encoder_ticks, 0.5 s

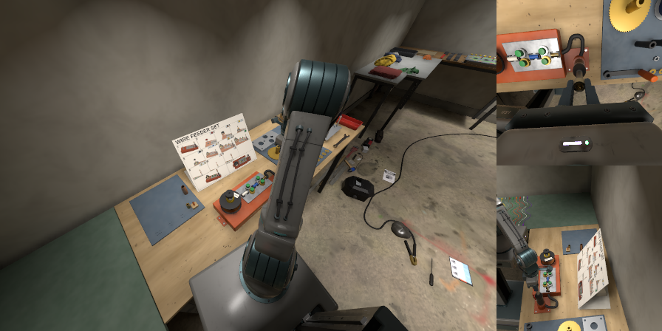R joints 54 25 9 105 -5 50 -53, 394 -351 216, 0 0 -100, 19 -98 0, 20. Torso joints 594. Base. Camera -9 107 765, 57 -36 -73, -54 -84 0
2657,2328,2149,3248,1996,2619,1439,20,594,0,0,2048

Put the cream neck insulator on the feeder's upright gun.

2657,2325,2149,3247,1996,2624,1439,35,594,0,0,2048
